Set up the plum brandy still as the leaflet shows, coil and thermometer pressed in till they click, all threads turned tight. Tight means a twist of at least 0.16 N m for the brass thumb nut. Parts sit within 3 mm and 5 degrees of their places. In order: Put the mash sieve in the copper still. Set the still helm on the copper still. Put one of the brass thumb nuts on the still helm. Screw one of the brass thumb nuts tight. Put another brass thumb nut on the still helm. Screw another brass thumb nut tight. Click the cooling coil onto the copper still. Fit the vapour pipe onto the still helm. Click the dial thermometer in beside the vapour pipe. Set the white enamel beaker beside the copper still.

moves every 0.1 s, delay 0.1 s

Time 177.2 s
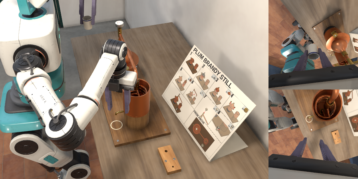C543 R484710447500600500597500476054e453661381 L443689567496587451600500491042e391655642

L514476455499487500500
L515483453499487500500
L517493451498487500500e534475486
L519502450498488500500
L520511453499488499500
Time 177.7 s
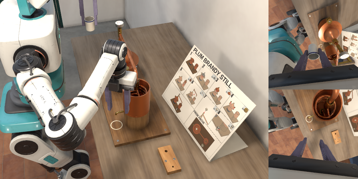C543 R484710447500600500597500476054e453661381 L451680542507587451599501515042e411641635

L521520455499487499500
L520526458499487499500
L519531461499487499500e534485472
L518534463499487499500e533485468
L516536464499488499500e534488464
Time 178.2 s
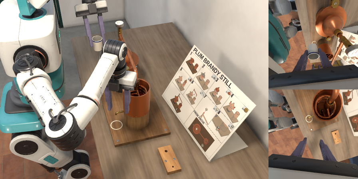C543 R484710447500600500597500476054e453661381 L462693518518587454593500538042e431632620

L514538466499488500500e533490461
L513539467499487500500e533493456
L512541469500487499500e534501453
L510543470500488499500e534510452
L508544471499488499500e532519453
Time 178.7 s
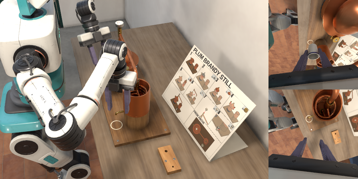C543 R484710447500600500597500476054e453661381 L468714500528587460581500558042e450630595

L507545473499487499500e529527454
L505546475500487499500e526534455
L504547476500488499500e521537455
L503547478499488499500
L502545480499488500500
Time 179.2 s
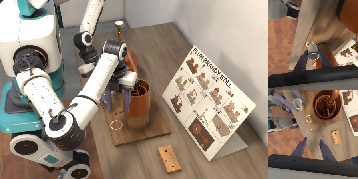C543 R484710447500600500597500476054e453661381 L471739486537587467566500575042e462648571

L501537485500491500500
L500526490500494499500
L500513495500496499500e501511489
L500504499e500501495
hold
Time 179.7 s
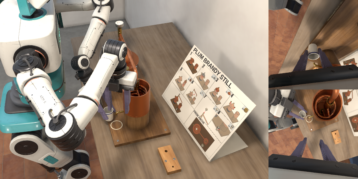C543 R484709447500600500597500476054e453661381 L471753480542586472555500583042e464659561

hold
L506502495
L511505490500501501500
L513505489
L513503490
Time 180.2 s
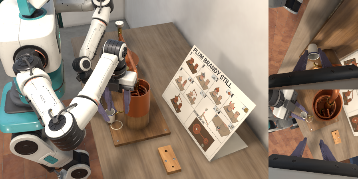C543 R484710447500600500597500476054e453661381 L474755477541587472556500583042e464660559

L511501490
L510500491e500508497
L507501494e501513501
L504503498e501511503
L502503499e500507502
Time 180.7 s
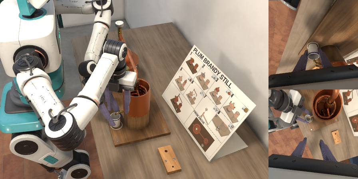C543 R484709447500600500597500476054e453661381 L479755473541587472556500583042e464664558

L501503500
hold
L500501500
hold
hold
L500501500500500500513
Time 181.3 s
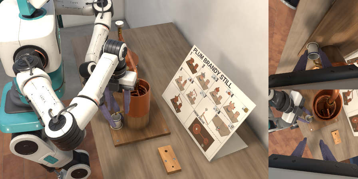C543 R484710447500600500597500476054e453661381 L480756473541587472556500583042e464665559

hold
hold
hold
hold
hold
L499497504
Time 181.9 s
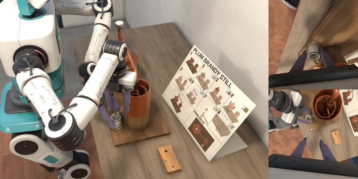C543 R484710447500600500597500476054e453661381 L479756473541587472556500583055e464665558

L493490507
L486483509
L483480512
L481476517502500503500
L478471525505500507500e498472518
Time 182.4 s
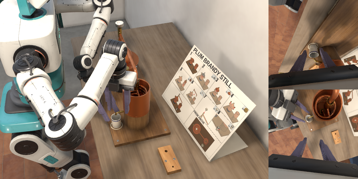C543 R484710447500600500597500476054e453661381 L472747479540588472556501583055e464659564

L477469532507500509500e496468522
L479468536507500510500
L481469539507500510500
L483470542507500510500
L485470543507500510500
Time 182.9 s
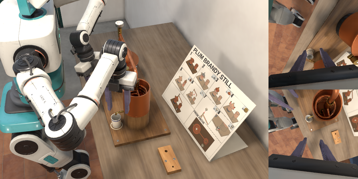C543 R484710447500600500597500476054e453661381 L461730499524596483556500583055e460645580

L486470543507500510500
L487471544508500511500
L489472546508500511500
L492473547507500510500
L495475548507500509500
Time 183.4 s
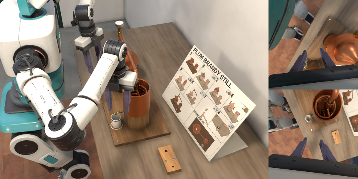C543 R484710447500600500597500476054e453661381 L455715523507600495556500583055e451638601

L499478549505500507500e474495535
L503481550503500504500
L504487551
L503493552
L501497553
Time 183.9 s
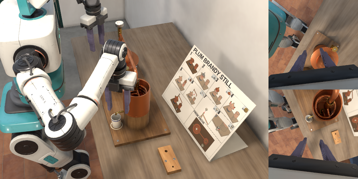C543 R484710447500600500597500476054e453661381 L455706550501600499556500583055e433640622

L499500553
L497503553
L496506553e454516525
L495507552
L495507551
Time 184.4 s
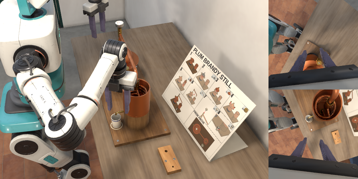C543 R484710447500600500597500476054e453661381 L454708579501600499556500583055e408650638

L495507544
L496505533
R500500500 L498503520
L500502509
hold
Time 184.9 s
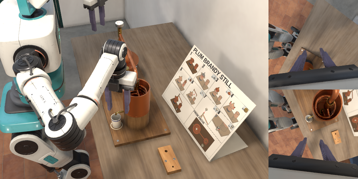C543 R484710447500600500597500476054e453661381 L452710594501600500556500583055e395656642

hold
hold
hold
hold
hold
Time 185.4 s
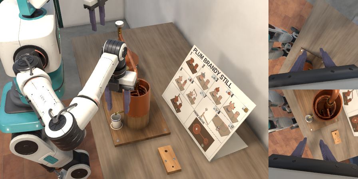C543 R484710447500600500597500476054e453661381 L452710594500600500556500583055e395656642

hold
hold
hold
hold
hold
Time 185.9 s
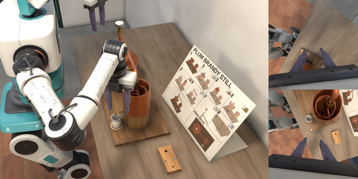C543 R484710447500600500597500476054e453661381 L452710594500600500556500583055e395656642

done
